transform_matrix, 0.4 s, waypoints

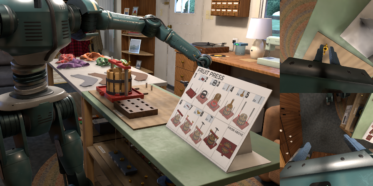R 381 -250 520, 0 0 -100, 0 100 0, 110. L 401 626 64, 0 0 -100, -4 -100 0, 20. Base. Camera 1103 -619 519, -63 72 -28, 75 66 1
right matrix: -1.000 0.000 0.000 0.381 0.000 1.000 0.001 -0.250 0.000 0.001 -1.000 0.520; gripper: 0.110
left matrix: 0.999 -0.038 0.001 0.401 -0.038 -0.999 0.001 0.626 0.001 -0.001 -1.000 0.064; gripper: 0.020
base: 0.000 0.000 0.000

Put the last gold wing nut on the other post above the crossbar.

right matrix: -1.000 0.000 0.000 0.382 0.000 1.000 0.001 -0.250 0.000 0.001 -1.000 0.520
left matrix: 1.000 -0.029 0.001 0.402 -0.029 -1.000 0.001 0.626 0.001 -0.001 -1.000 0.034
